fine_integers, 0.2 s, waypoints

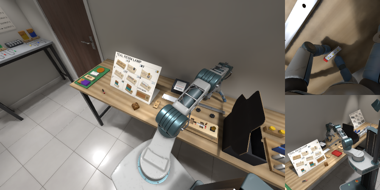R 157 -676 18, 0 0 -100, 40 -92 0, 21, tips 0 -20 158, 124 0 138, 0 20 158, -124 0 137. Base. Camera 3 114 699, 53 -41 -74, -61 -79 0
15713,-67639,1819,-30752,-6352,6,2079,0,-1984,15760,12417,0,13767,0,1995,15769,-12403,0,13745,0,0,0

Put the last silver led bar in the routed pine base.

15622,-67572,1816,-30765,-6342,9,2156,0,-1984,15751,12448,0,13737,0,2065,15754,-12411,0,13736,-2,-2,-1
